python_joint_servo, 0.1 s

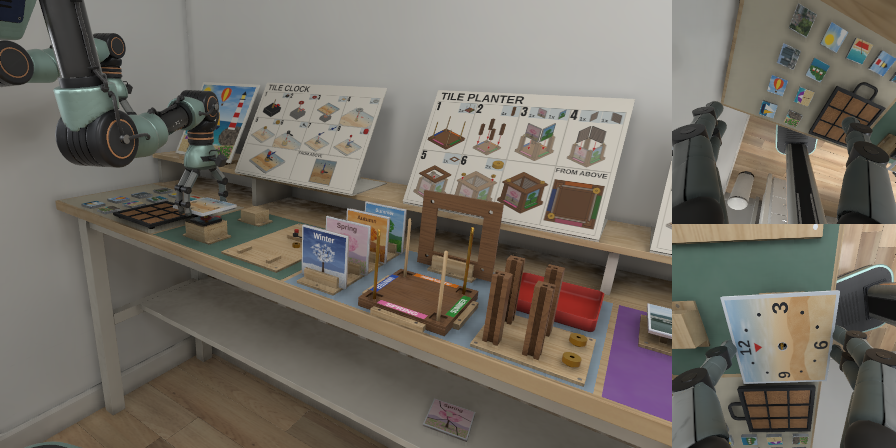R joints 1 2 102 2 -103 -161, 423 -248 907, 0 0 -100, -95 32 0, 103, tips 0 -62 146, 12 58 147, -12 58 147. L joints 44 -9 63 -7 -107 94, 625 161 1045, 0 0 -100, 0 -100 0, 126, tips 0 75 145, 12 -74 147, -12 -74 147. Torso joints 872. Base. Camera -519 -833 1207, 92 24 -31, 26 -96 4
right.servo_j([0.016, 0.038, 1.780, 0.040, -1.790, -2.810])
right.gripper.move(0.103)
right.move_thumb(0.000, -0.062, 0.146)
right.move_index(0.012, 0.058, 0.147)
right.move_middle(-0.012, 0.058, 0.147)
left.servo_j([0.775, -0.156, 1.091, -0.117, -1.870, 1.646])
left.gripper.move(0.126)
left.move_thumb(0.000, 0.075, 0.145)
left.move_index(0.012, -0.074, 0.147)
left.move_middle(-0.012, -0.074, 0.147)
torso.move(0.872)
base.move(0.000, 0.000, 0.000)

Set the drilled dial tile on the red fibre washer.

right.servo_j([0.015, 0.040, 1.765, 0.042, -1.773, -2.811])
right.gripper.move(0.088)
right.move_thumb(0.000, -0.043, 0.147)
right.move_index(0.012, 0.043, 0.148)
right.move_middle(-0.012, 0.044, 0.148)
